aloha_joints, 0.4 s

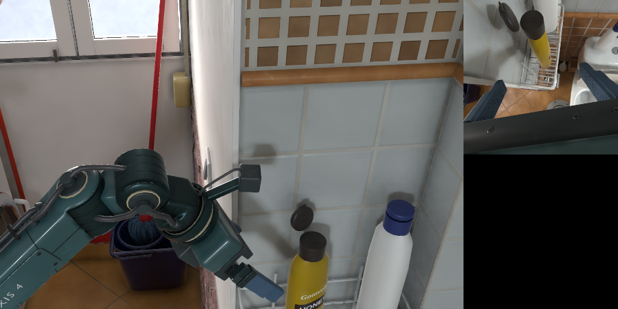R joints 15 -17 84 27 74 -16, 297 -134 1392, 55 -27 -79, -45 -90 0, 110. Camera -112 -422 1917, 64 50 -58, 62 -78 1
[0.261, -0.299, 1.470, 0.463, 1.299, -0.287, 1.00]

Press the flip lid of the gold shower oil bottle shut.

[0.168, -0.233, 1.356, 0.744, 1.155, -0.422, 1.00]
